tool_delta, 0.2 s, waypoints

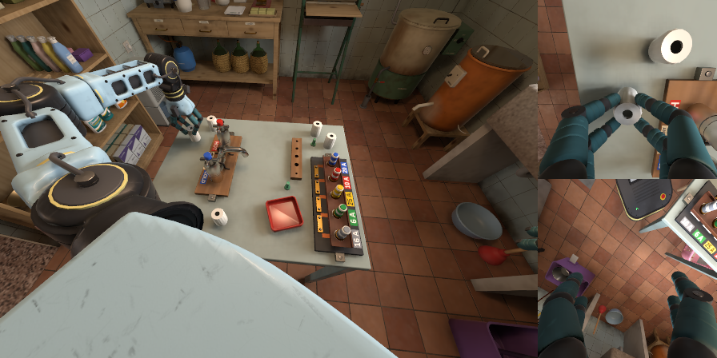R 455 288 21, 0 100 0, -54 0 84, 112, tips 19 -66 131, 19 66 131, -19 66 131, -19 -66 131. L -301 476 539, 0 100 0, 100 0 -9, 17, tips 19 17 130, 19 -17 130, -19 -16 130, -19 16 130. Base. Head 35 57. Camera 543, 0 84 54, 100 0 0

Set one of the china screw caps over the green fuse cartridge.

R500500500500500500500 L500500477500500500486t500491497i500513495m500513495r500487495 B500500500
